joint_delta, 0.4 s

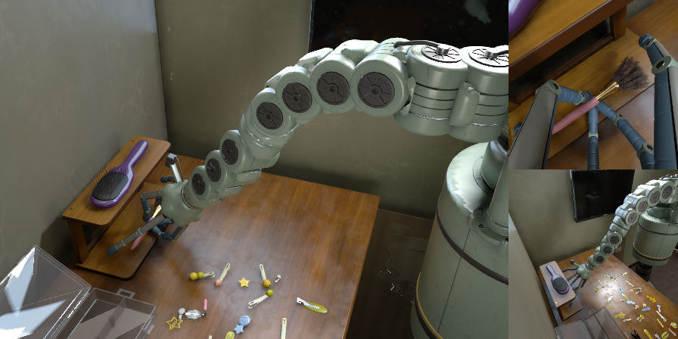R joints -81 29 23 16 27 -5 140, 545 472 780, 61 30 -73, -50 -57 -65, 9, tips 0 -13 191, 103 -33 189, 6 8 191, -6 8 190, -114 -37 185. Torso joints 209. Camera -414 706 1644, 71 -36 -60, -45 -89 1

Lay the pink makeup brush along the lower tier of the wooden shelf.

R497508493490550508473508t500530485i500500500m490478489r509480490l494498496
